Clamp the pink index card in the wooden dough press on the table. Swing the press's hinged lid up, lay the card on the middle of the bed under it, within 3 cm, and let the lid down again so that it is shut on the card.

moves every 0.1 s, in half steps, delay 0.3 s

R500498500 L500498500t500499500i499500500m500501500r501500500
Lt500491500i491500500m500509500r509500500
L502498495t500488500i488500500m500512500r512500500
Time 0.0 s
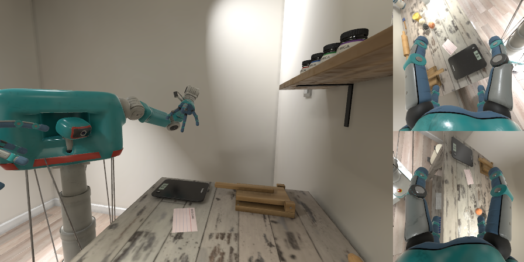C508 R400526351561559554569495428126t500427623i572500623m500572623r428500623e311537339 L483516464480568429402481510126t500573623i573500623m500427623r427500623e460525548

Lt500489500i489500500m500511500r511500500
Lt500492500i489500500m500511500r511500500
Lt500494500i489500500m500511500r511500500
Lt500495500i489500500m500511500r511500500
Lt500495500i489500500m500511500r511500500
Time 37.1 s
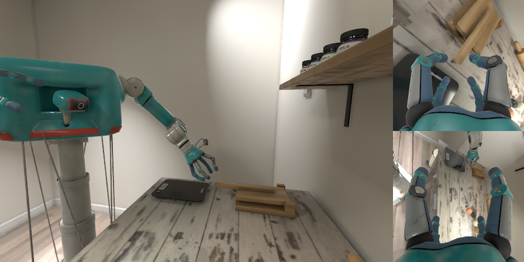C508 R400499351560559554569495428126t500427623i572500623m500572623r428500623e309507338 L512566429565574485572433483055t500535623i535500623m500466623r465500623e471529509

hold
L498498501
hold
hold
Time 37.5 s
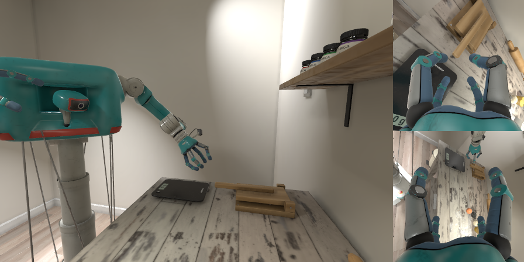C508 R400499351560559554569495428126t500427623i572500623m500572623r428500623e309507338 L507557431565574485572433483055t500535623i535500623m500466623r465500623e472528510

hold
hold
hold
hold
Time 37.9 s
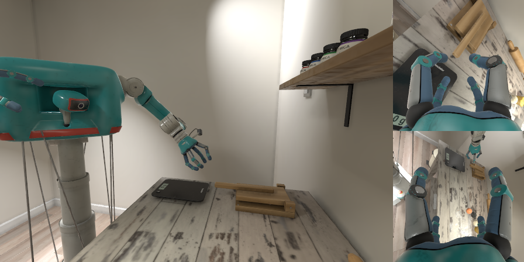C508 R400499351560559554569495428126t500427623i572500623m500572623r428500623e309507338 L507557431565574485572433483055t500535623i535500623m500466623r465500623e472528510

hold
hold
hold
hold
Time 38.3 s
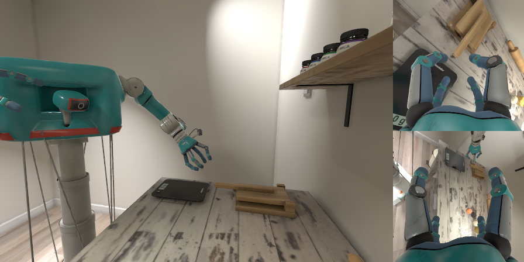C508 R400499351560559554569495428126t500427623i572500623m500572623r428500623e309507338 L507557431565574485572433483055t500535623i535500623m500466623r465500623e472528510

done
